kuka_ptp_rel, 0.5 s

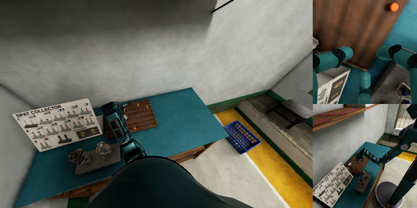R joints -28 25 107 -14 -89 -159, 516 209 160, 8 9 -99, -100 -6 -8, 41, tips 0 -29 152, 25 14 152, -25 14 152. Torso joints 734. Base. Camera 107 -7 785, 64 -6 -77, -10 -100 0

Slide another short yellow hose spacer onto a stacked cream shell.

PTP_REL {A1 11.42, A2 3.43, A3 -16.99, A4 0.40, A5 15.54, A6 -0.26}
GRIP(27.0)
SET_thumb({thumb_x 0.0, thumb_y 7.5, thumb_z -0.8})
SET_index({index_x -6.8, index_y -3.8, index_z -1.1})
SET_middle({middle_x 6.4, middle_y -3.5, middle_z -0.8})
